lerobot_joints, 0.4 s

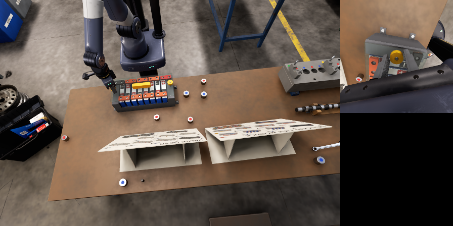R joints 23 23 115 0 42 40, 356 -122 985, 0 0 -100, -89 -46 -1, 36. Torso joints 578. Base. Camera 925 194 1756, -44 -2 -90, 8 99 -7
{"j1.pos": 22.8, "j2.pos": 23.5, "j3.pos": 114.7, "j4.pos": 0.4, "j5.pos": 41.6, "j6.pos": 39.6, "grip.pos": 33, "t1.pos": 578.0, "forward.pos": 0.0, "left.pos": 0.0, "turn_left.pos": 0.0}

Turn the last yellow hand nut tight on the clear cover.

{"j1.pos": 22.8, "j2.pos": 23.6, "j3.pos": 114.4, "j4.pos": 0.4, "j5.pos": 42.1, "j6.pos": -11.0, "grip.pos": 33, "t1.pos": 578.0, "forward.pos": 0.0, "left.pos": 0.0, "turn_left.pos": 0.0}
